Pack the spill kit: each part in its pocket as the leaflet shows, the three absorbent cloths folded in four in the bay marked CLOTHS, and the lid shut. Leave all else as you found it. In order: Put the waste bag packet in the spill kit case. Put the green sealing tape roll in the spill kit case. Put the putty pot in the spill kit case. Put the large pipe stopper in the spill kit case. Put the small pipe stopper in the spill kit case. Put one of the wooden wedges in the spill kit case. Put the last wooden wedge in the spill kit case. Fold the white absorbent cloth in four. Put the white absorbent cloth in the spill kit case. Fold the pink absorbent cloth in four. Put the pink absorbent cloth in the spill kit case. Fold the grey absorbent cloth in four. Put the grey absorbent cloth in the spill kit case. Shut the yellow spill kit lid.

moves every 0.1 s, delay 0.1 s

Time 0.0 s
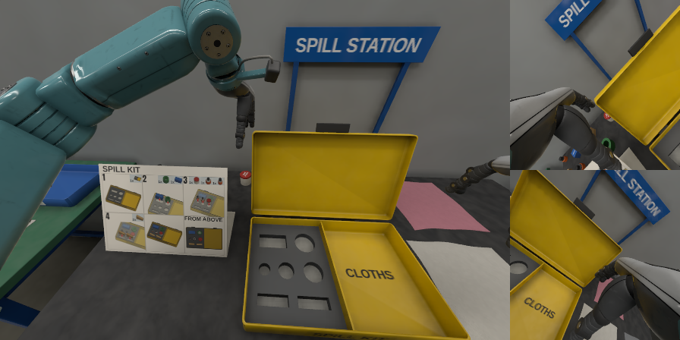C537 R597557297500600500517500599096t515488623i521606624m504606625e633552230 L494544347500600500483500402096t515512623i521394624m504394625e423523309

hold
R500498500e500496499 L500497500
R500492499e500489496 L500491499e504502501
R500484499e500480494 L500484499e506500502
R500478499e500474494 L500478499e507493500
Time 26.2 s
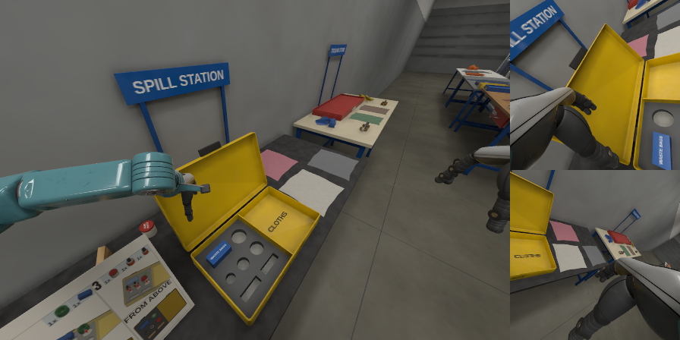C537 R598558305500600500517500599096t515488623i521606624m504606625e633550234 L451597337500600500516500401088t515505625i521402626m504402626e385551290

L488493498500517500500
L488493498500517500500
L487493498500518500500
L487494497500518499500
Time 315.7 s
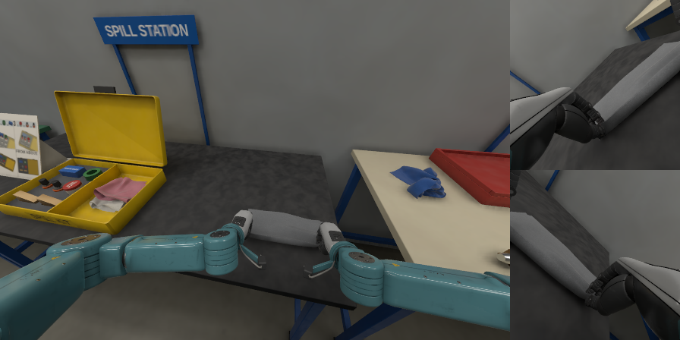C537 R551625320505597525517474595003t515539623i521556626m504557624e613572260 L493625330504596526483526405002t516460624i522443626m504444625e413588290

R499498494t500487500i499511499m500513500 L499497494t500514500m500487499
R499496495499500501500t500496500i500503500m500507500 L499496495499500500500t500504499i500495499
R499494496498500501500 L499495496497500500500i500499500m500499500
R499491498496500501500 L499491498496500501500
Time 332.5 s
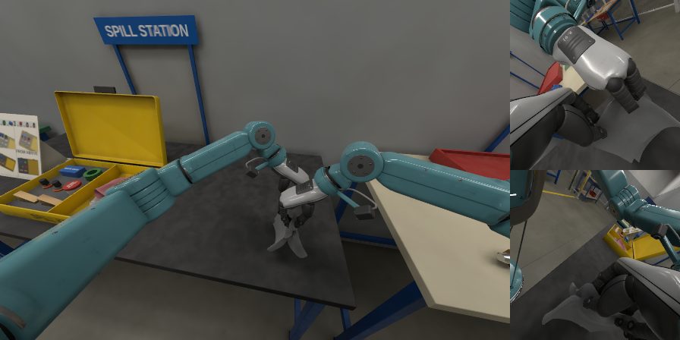C537 R524593317501600499402501518000t516535624i522551624m504549626e607548275 L527594336500600500402500518000t516465625i520450625m502454625e444562310

R500492486 L500493486
R500494489 L500494489
R500497493 L500496493
R500498495 L500498496
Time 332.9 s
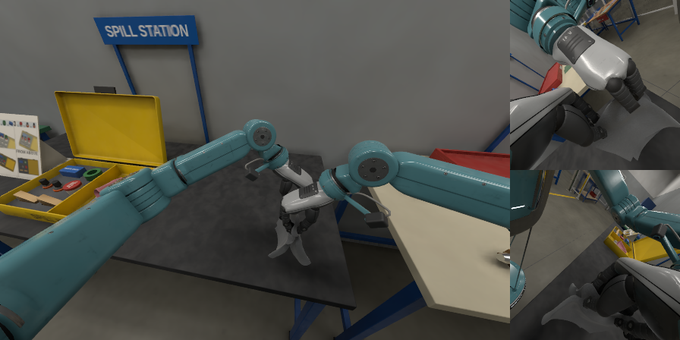C537 R524590311501600499402501518000t516535624i522551624m505549626e609547273 L527590330500600500402500518000t516465625i520450625m502454625e441562310

L500499498
hold
hold
hold
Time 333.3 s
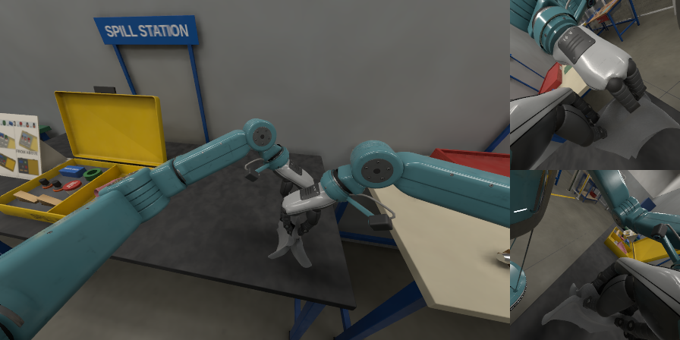C537 R524589309501600499402501518000t516535624i522551624m505549626e610546272 L527590329500600500402500518000t516465625i520450625m502454625e441562310

hold
hold
hold
hold
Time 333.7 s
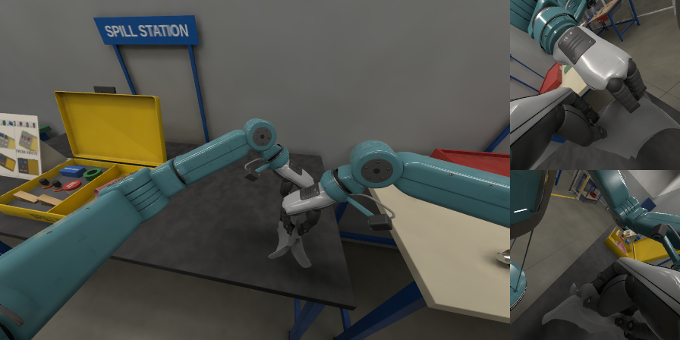C537 R524590309501600499402501518000t516535624i522551624m505549626e610546272 L527590329500600500402500518000t516465625i520450625m502454625e441562310

hold
hold
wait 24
B501504500
B501510500
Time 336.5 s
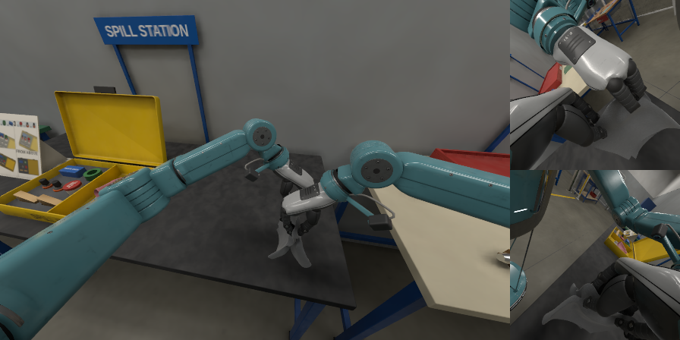C537 R524590309501600499402501518000t516535624i522551624m505549626e610546272 L527590329500600500402500518000t516465625i520450625m502454625e441562310

B502518500
B503527500
B504535500
B505542500
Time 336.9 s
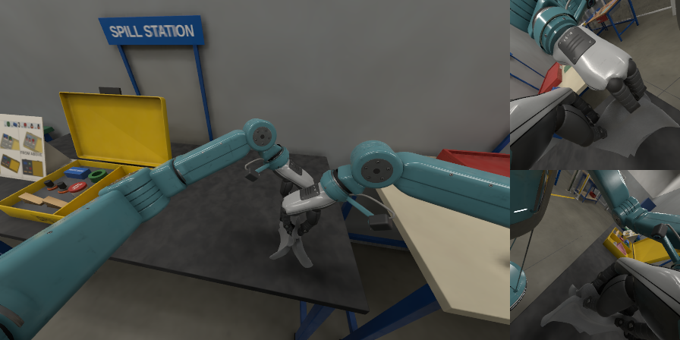C537 R524590309500600499402501518000t516535624i522551624m505549626e611546272 L527590329500600500402500518000t516465625i520450625m502454625e443562310

B506548500
B506553500
B506558501
B507562501
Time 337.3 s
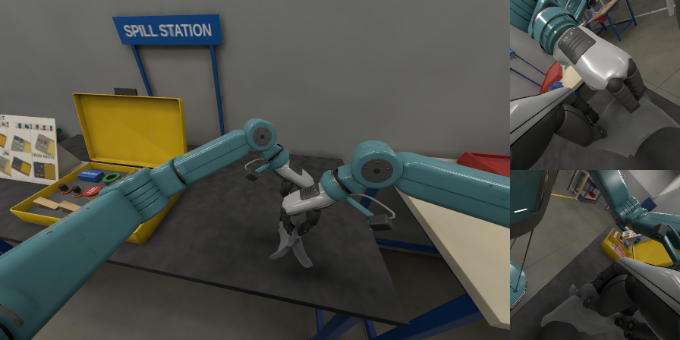C537 R524590309500600499402501518000t516535624i522551624m505549626e613546271 L527590329500600500402500518000t516465625i520450625m502454625e444562309

B508565500
B508567500
B508568500
B508568500
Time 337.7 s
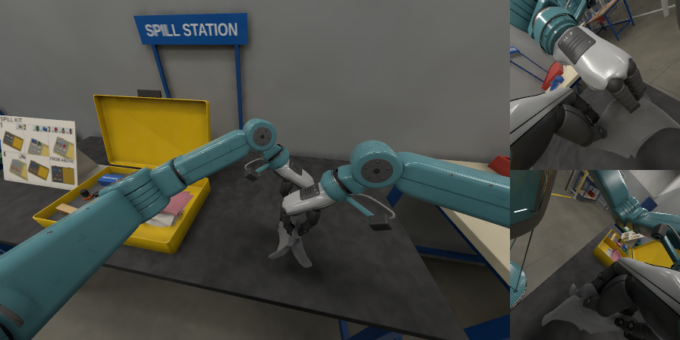C537 R524590309501600499402501518000t516535624i522551624m505549626e613546271 L527590329500600500402500518000t516465625i520450625m502454625e445562309

B508567500
B508564500
B507561500
B506558501
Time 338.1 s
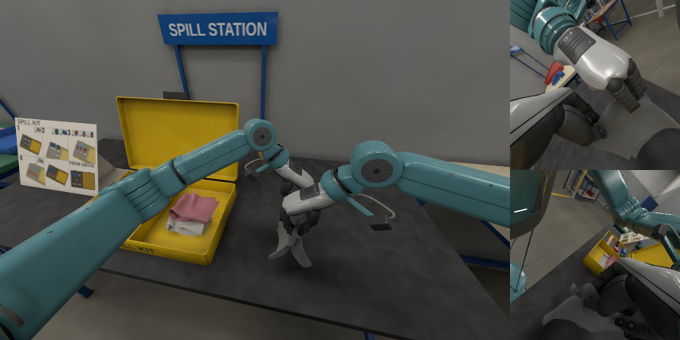C537 R524590309501600499402501518000t516535624i522551624m505549626e613546271 L527590329500600500402500518000t516465625i520450625m503454625e445562309

B506553501
B506547500
B505540500
B504533500
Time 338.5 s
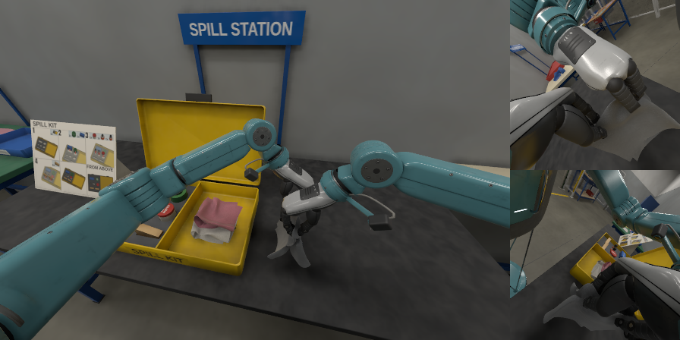C537 R524590309501600499402501518000t516535624i522551624m505549626e612546271 L527590329500600500402500518000t516465625i520450625m502454625e444562309

B503526500
B502518500
B501510500
hold
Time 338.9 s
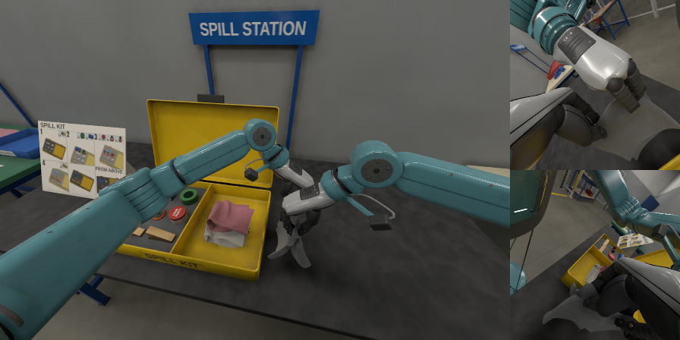C537 R524590309501600499402501518000t516535624i522551624m505549626e610546272 L527590329500600500402500518000t516465625i520450625m503454625e442562310

hold
hold
hold
hold
